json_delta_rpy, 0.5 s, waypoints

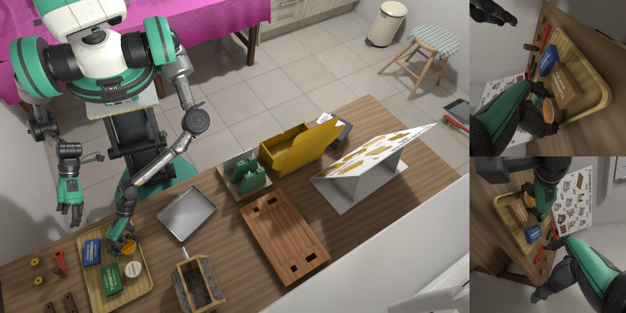R 415 -243 919, 15 -56 -82, 97 25 1, 96, tips 15 -12 123, 24 105 124, 6 106 125, -10 40 66, -21 39 60. L 566 -92 825, 53 18 -82, -33 94 0, 52, tips 14 -13 124, 24 -80 126, 7 -80 125, -10 -40 63, -21 -40 56. Base. Camera 949 156 1883, -50 19 -84, 32 95 3

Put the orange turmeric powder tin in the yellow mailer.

{"right": {"position": {"x": 0.8, "y": 0.6, "z": -0.4}, "thumb": {"thumb_x": 0.0, "thumb_y": 1.6, "thumb_z": 0.5}, "index": {"index_x": 0.0, "index_y": -3.0, "index_z": 0.5}, "middle": {"middle_x": 0.0, "middle_y": -2.1, "middle_z": 0.0}, "ring": {"ring_x": 0.0, "ring_y": 0.0, "ring_z": -0.1}, "little": {"little_x": 0.2, "little_y": 0.1, "little_z": 0.0}}, "left": {"position": {"x": -0.3, "y": 0.0, "z": 16.7}, "rotation": {"roll": 0.0, "pitch": 0.0, "yaw": -0.3}, "grip": 0.38, "thumb": {"thumb_x": 1.9, "thumb_y": -11.6, "thumb_z": -0.9}, "index": {"index_x": -1.1, "index_y": 5.9, "index_z": -0.4}, "middle": {"middle_x": -0.2, "middle_y": 6.9, "middle_z": -1.1}, "ring": {"ring_x": 0.1, "ring_y": -1.0, "ring_z": -5.4}, "little": {"little_x": -0.2, "little_y": -0.8, "little_z": -3.4}}, "base": {"forward": 0.0, "left": -0.1, "turn_left": 0.0}}
